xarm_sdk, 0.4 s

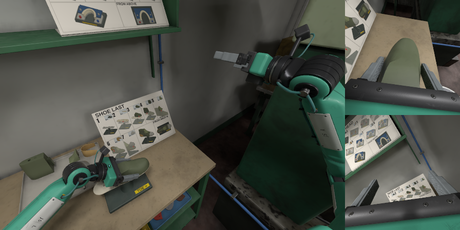R 538 -303 566, 91 40 -7, 34 -86 -39, 110. L 538 60 133, 29 -78 -56, -94 -35 0, 80. Base. Head -14 37. Camera 139 -22 707, 77 -20 -61, -25 -97 0
right.set_servo_cartesian([538.1, -303.0, 565.9, -100.5, -66.9, -56.8])
right.set_gripper_position(850)
left.set_servo_cartesian([538.2, 59.8, 132.6, -179.6, -55.9, -69.9])
left.set_gripper_position(620)
base.move(0.0, 0.0, 0.0)
head.move(-14.3, 37.3)

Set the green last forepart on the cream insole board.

right.set_servo_cartesian([537.9, -303.1, 565.9, -100.4, -66.9, -56.9])
left.set_servo_cartesian([538.1, 59.6, 128.2, -179.6, -56.0, -69.9])
left.set_gripper_position(543)
base.move(0.1, 0.0, 0.0)
